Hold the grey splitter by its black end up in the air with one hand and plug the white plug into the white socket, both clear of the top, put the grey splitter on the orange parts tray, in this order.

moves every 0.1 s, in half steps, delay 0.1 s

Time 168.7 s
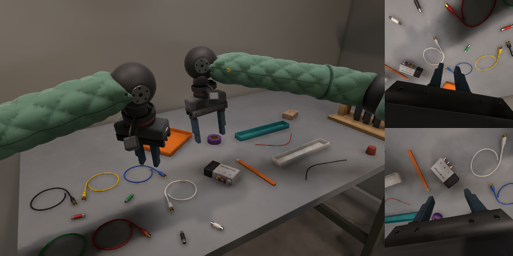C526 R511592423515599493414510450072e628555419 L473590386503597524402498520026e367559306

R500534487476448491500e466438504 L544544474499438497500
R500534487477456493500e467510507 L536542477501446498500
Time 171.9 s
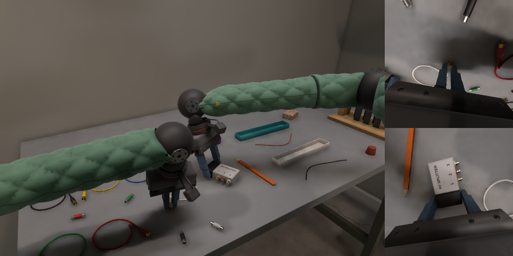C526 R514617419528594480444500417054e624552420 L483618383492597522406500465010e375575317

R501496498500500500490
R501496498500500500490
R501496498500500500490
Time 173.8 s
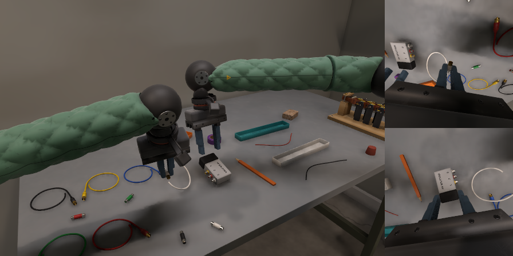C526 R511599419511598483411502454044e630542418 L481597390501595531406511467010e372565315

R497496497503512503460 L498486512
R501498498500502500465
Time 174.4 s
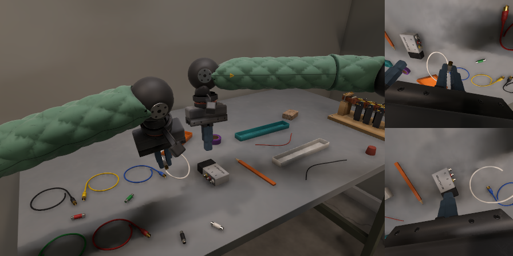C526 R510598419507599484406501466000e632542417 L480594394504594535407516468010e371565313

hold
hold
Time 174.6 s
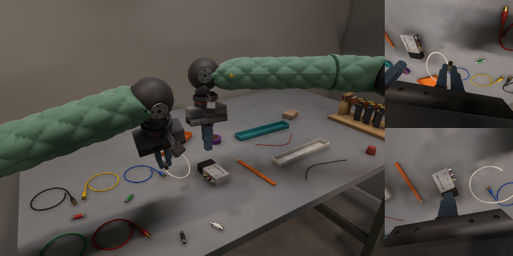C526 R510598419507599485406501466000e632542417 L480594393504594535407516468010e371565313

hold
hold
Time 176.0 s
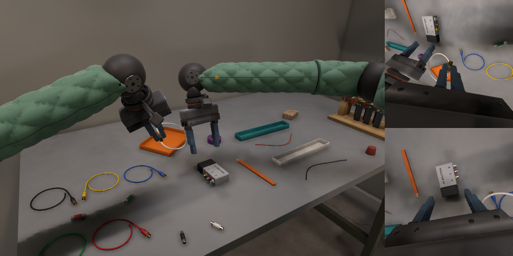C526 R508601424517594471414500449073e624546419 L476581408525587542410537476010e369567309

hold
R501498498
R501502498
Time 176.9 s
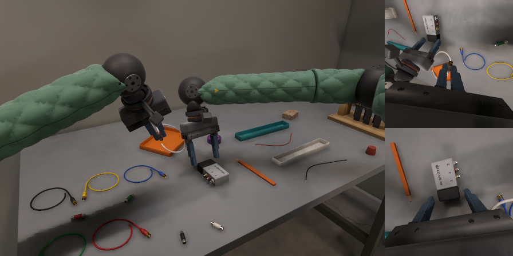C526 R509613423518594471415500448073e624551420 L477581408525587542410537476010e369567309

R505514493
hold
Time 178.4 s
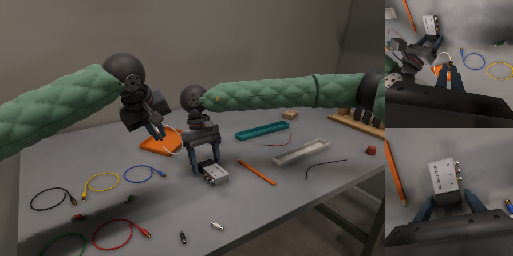C526 R509617422518594471415500448073e624553419 L477581408525587542410537476010e369567309

hold
hold
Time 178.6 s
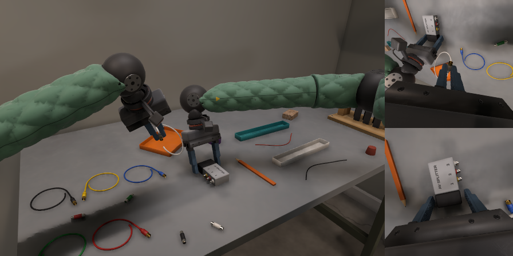C526 R509617422518594471415500448073e624553419 L477581408525587542410537476010e369567309

R501496498500500500460
R501496498500500500490
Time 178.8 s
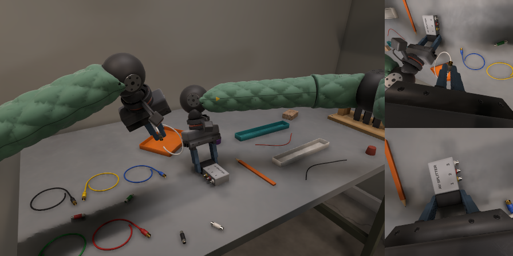C526 R509617422518594471415500448054e624553419 L477581408525587542410537476010e369567309

R501496498500500500490
R501496498500500500490
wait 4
R501482498502502501500 L502498501501500498500
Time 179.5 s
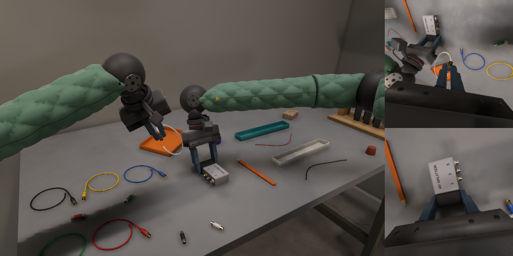C526 R509617422518594471415500448054e624553419 L477581408525587542410537476010e369567309

R501464498504506501500 L502498505501500496500
R500446496506514502500 L500496511502502494500
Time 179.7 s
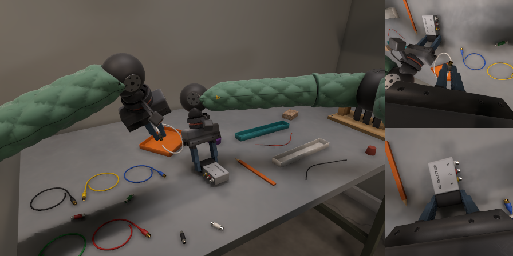C526 R509615422517594472414500449054e625552419 L477581408526587542411538476010e369567309

R498438495506522502500 L501496515503502493500
R496442494507530505500 L499496519504500491500e504512501
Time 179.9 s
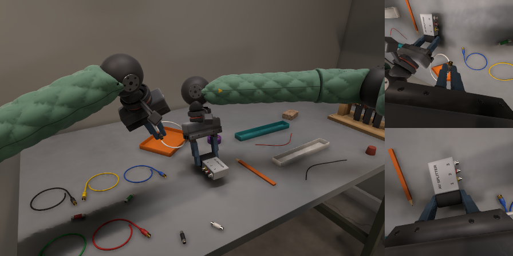C526 R509609421515595473411501455054e626550419 L477581410528586543411540477010e369568309

R494454493509534505500 L499496519505500491500
R494464493509534505500 L501496520505502491500
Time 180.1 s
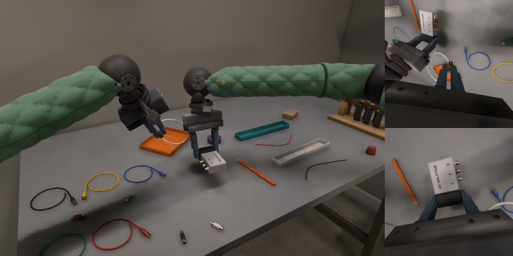C526 R508603421510596474406500466054e628547419 L476581412531585544413543477010e369569308

R494472493508534507500 L501498520504502491500
R493476495508534507500 L500498522503500493500
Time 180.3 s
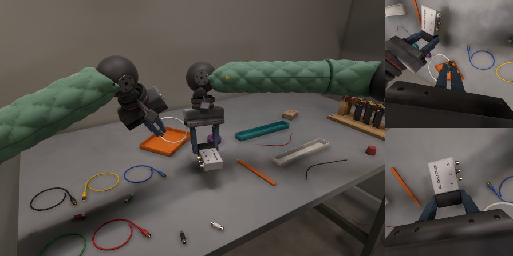C526 R508600420504597477402499478054e630545418 L476580414534583545414547479010e369570308

R494480493505534508500e517494496 L500496522503500493500
R494482493503536508500 L499494519504502491500
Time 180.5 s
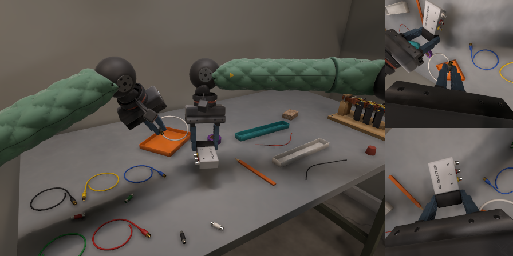C526 R507598420499598479400497491054e633545417 L476581417536581545415549479010e369572308

R494484493503536508500 L500496517505502491500
R492484493503534508500 L499496519505500491500
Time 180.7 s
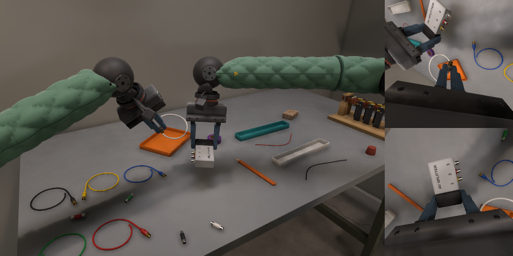C526 R506597420493598481400494505054e635543417 L476580419540579546417553481010e370573309

R494486493501534509500 L501498520504500491500
R494488493500534511500 L499496519504502491500
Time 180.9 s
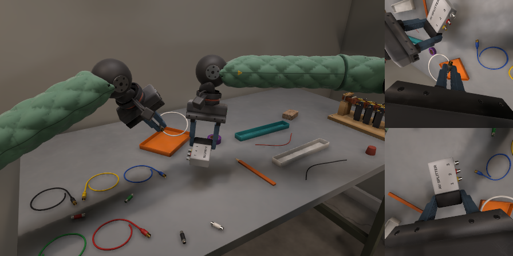C526 R505595419488598484402491517054e637543416 L476580422542577547419556482010e370575308

R493488495500536511500 L499496521504502491500
R494488493498536510500 L499496521504500491500
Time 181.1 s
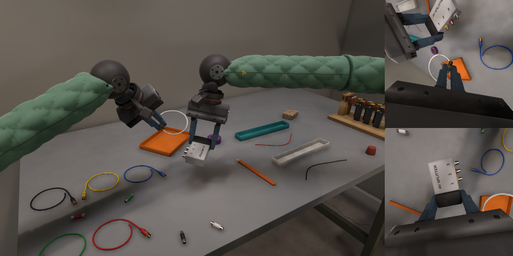C526 R505595419482597486406487530054e640543415 L476580424545575548421558483010e371576309

R494488493496536509500e508500497 L499496519505500491500
R492490493496534509500 L499496519505500491500
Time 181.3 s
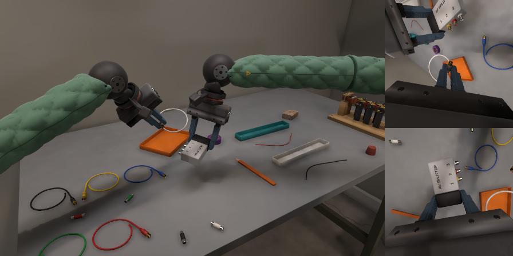C526 R504594418477597488411484543054e642544415 L476580426548573549423561484010e371578309

R492488493496534509500 L499496519504500491500
R491490495494534511500 L500496517503502493500e508510507
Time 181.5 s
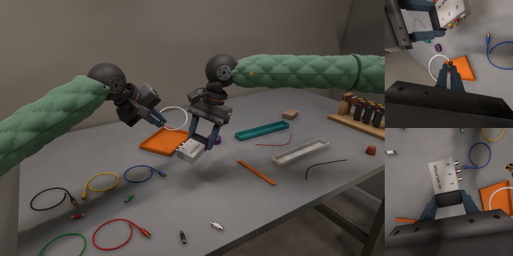C526 R503593417472596490418482554054e644543414 L476580429550571550425564485010e371580309

R491488495492534510500 L501496515503502493500
R492488493492534510500 L502496507
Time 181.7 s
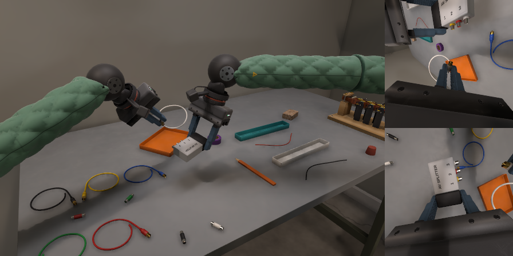C526 R502592417468594491427481565054e645543413 L476580431553569550427566486010e372580309

R492488493491534512500 L503498497501500496500
R491486495491532512500 L504496491
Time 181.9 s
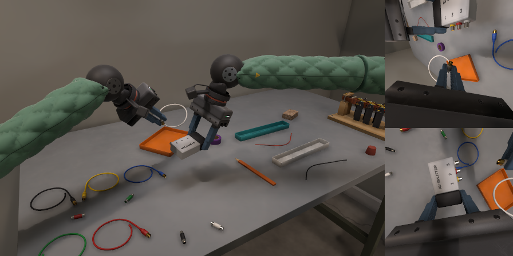C526 R501591417463593493437480575054e647543413 L476580431554568550428568486010e372581309

R490484492490532509500 L505498487
R490484492488532508500 L503498486
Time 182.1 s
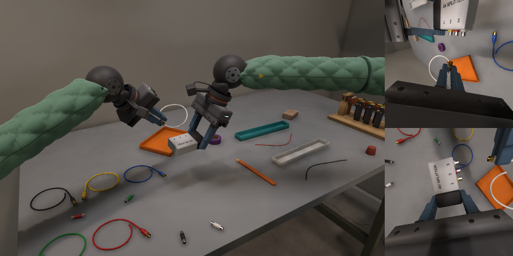C526 R500590416459591495447481583054e648544412 L476580430554567550428568486010e372581309

R489482494488532510500 L503498486
R491484495488526508500 L503498486
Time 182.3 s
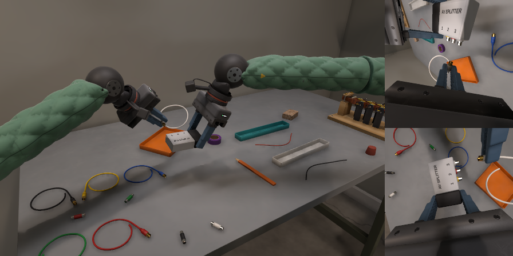C526 R499588416455589496458483589054e649544412 L477580429554567550428568487010e372582308

R493486495491518507500 L503500486
R495490496495510502500 L503500486
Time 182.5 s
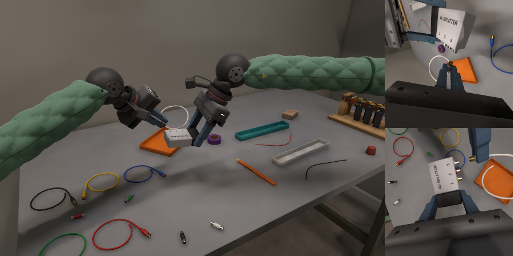C526 R498587415452588496467486593054e650545412 L477580428554567551428568487010e371582307

R499492497497506501500 L505498487
L504498491
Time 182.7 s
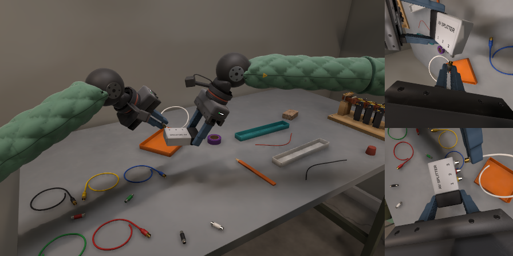C526 R497586415452587496470487595054e650545412 L477581427554567551428568487010e371582307

L503498493
hold
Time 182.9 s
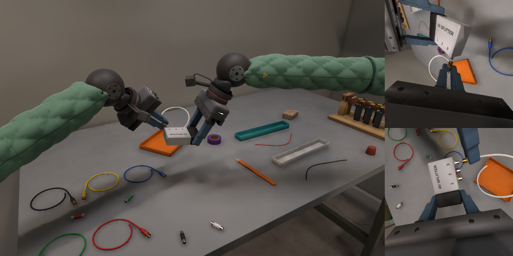C526 R498586415451587497471487595054e650545411 L478581426554567550428568486010e371582306

hold
hold
L501496496502502501500
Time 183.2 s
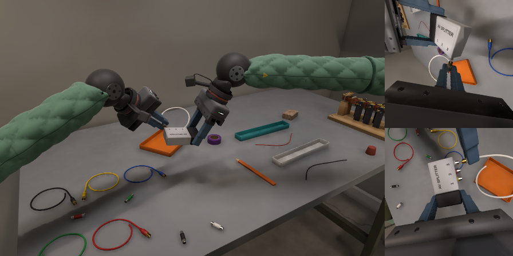C526 R497586415451587497471487595054e650545412 L478581426554567550428568486010e371582306

L502496494
L501496492
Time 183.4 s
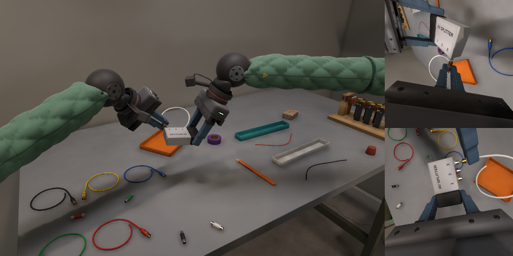C526 R497586415451587497471487595054e650545412 L478581426554567550428568488010e371582306

L501496492
L504498491
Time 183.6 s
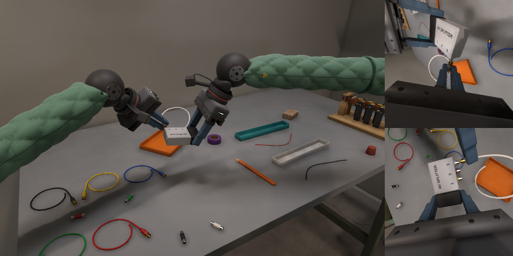C526 R497586415451587497471487595054e650545412 L478581425554567551428568488010e370582306

L504498489
R498496499502504501500 L504498489
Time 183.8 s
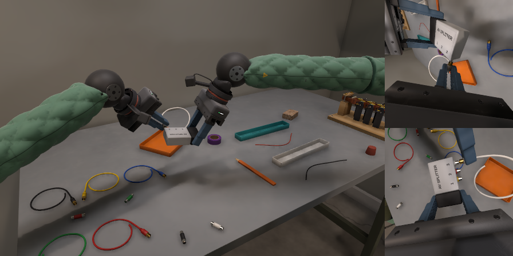C526 R497586415451587496471487595054e650545412 L478581424554567551428568488010e370582305

R499496504501506503500e493496502 L502498488
R498496506501508503500e493496502 L503498486498502499500
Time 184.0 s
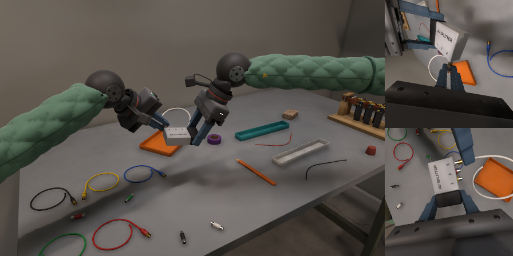C526 R497586415451587497471487595054e650545412 L478581423554567551428568488010e370582305

R498496506499510502500 L506500485
R499494508501514503500 L506500483
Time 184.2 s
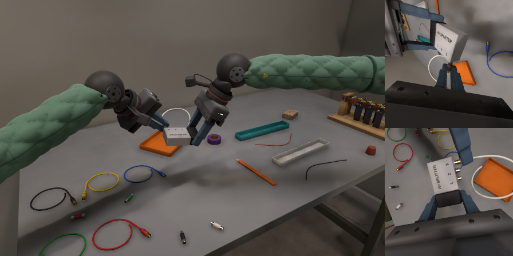C526 R497586415451587497472487595054e650544411 L478581423554567551428568488010e370583305

R498494510502514501500 L506498483
L508498486
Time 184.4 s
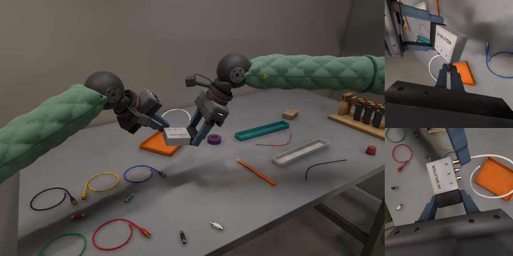C526 R497586415451587498474487596055e650544411 L478581422554567551428568488010e370583304

R497494507
R499494502499502502500 L505500493
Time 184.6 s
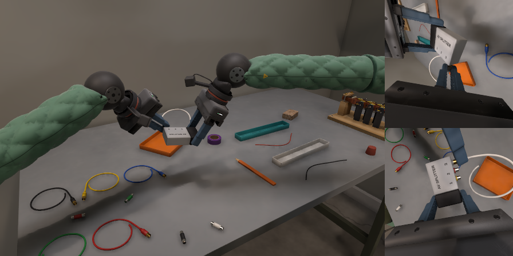C526 R497586416451587499475487596055e650543411 L479581421554567551428568488010e369583304

R501496498499494502500 L503500497
R500496496500492500500 L503498499500500500500
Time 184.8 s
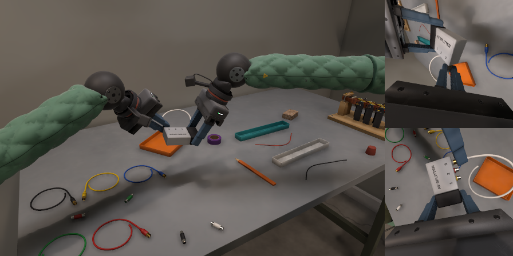C526 R497586416451587498474487596055e650543411 L479581421555567550428568488010e369583304

R500496494500494500500 L500498500
R500496494
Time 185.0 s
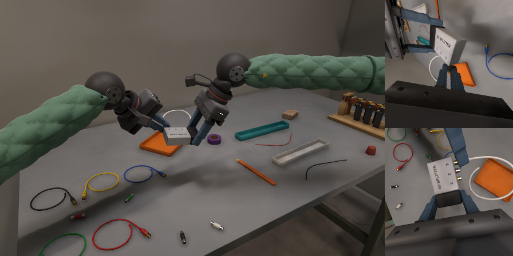C526 R497586416451587497471487595054e650544411 L479581421554567550428568487010e370583304

hold
hold
R501498496500498500500 L500496500502500501517
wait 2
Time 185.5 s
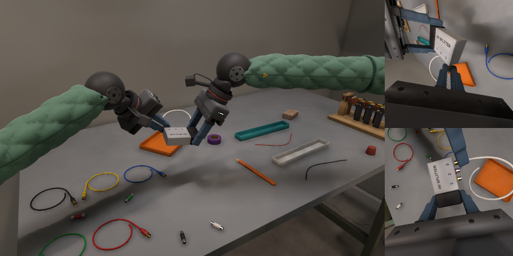C526 R497586416451587497471487595054e650544411 L479581421555567550428568488010e370583304

R500496496
hold
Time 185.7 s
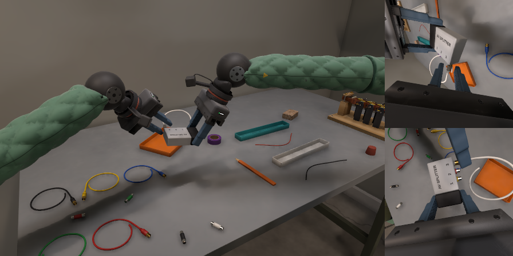C526 R497586415451587496470487595054e650544411 L479581422554567551428568488027e370583304

hold
hold
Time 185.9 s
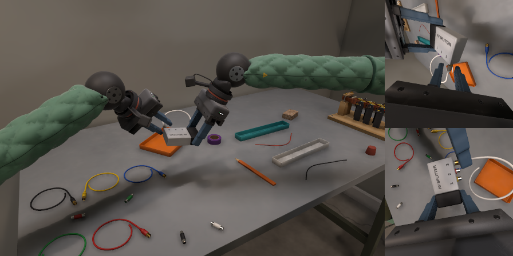C526 R497586415451587496470487595054e650544411 L479581422554567551428568488027e370583304

hold
L493490495
L484478492e494486493
L470464489e490480488
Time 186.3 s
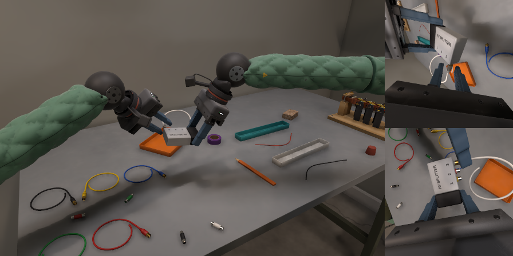C526 R497586415451587496470487595054e650544411 L478580421554567551428568488027e369583304

R499498502500502500500 L462456488
R494502517501506498500 L466458489
